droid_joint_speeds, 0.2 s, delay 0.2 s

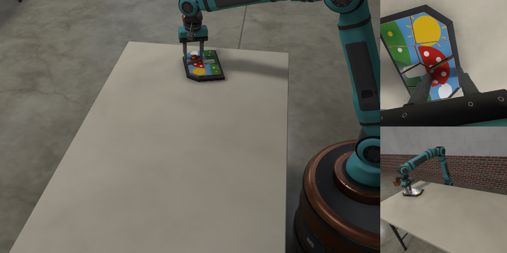R joints 4 17 92 0 71 57, 813 -56 827, 0 0 -100, 88 48 -1, 52. Camera 210 1462 1777, 30 -72 -63, -93 -37 -1

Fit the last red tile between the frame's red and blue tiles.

[0.00, 0.01, 0.02, 0.00, -0.03, 0.00, 0.62]
